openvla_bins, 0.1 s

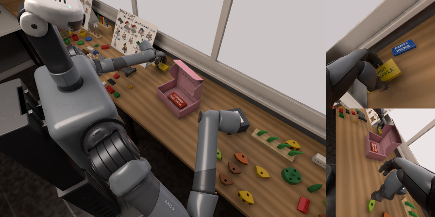R 201 99 844, 1 67 74, -4 -74 67, 67, tips 17 5 124, 27 88 125, 6 89 125, -16 89 121. L -16 -313 1342, 6 62 79, -63 63 -45, 50, tips 17 -11 123, 26 -77 124, 6 -78 124, -15 -78 121. Base. Camera 1710, 0 -62 -79

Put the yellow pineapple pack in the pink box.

128 128 128 128 128 128 178 128 128 128 128 128 128 128 128 128 128 128 128 128 120 117 128 128 128 93 128 128 128 128 128 128 128 128 128 128 128 128 128 128 128
